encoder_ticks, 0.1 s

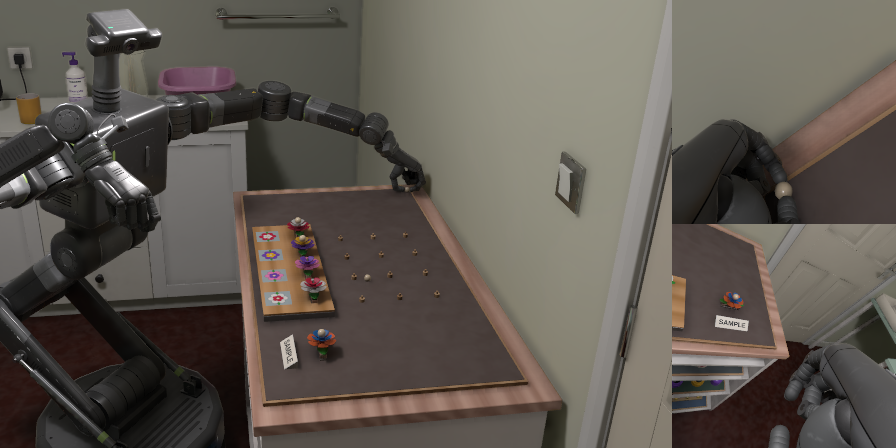R joints 136 81 -91 123 -90 90 -138, 400 -341 261, 0 0 -100, 100 0 0, 14, tips 17 27 106, 18 67 108, 6 43 74, -10 40 66, -21 39 60. L joints 93 71 -96 62 -109 48 -142, 562 639 7, 1 0 -100, -81 -59 -1, 4, tips 17 -31 107, 18 -59 109, 6 -43 74, -10 -40 66, -21 -39 60. Torso joints 204. Base. Camera 1296 -1310 893, -40 81 -43, 89 45 2
3593,2969,1014,3444,1029,3072,477,14,17,27,106,18,67,108,6,43,74,-10,40,66,-21,39,60,3101,2852,958,2758,813,2592,429,4,17,-31,107,18,-59,109,6,-43,74,-10,-40,66,-21,-39,60,204,0,0,2048

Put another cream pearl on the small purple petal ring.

3593,2969,1014,3444,1029,3072,477,14,17,27,106,18,67,108,6,43,74,-10,41,66,-21,39,60,3100,2852,958,2758,813,2592,429,0,18,-36,104,19,-54,105,6,-43,71,-10,-40,63,-20,-39,57,204,0,0,2048
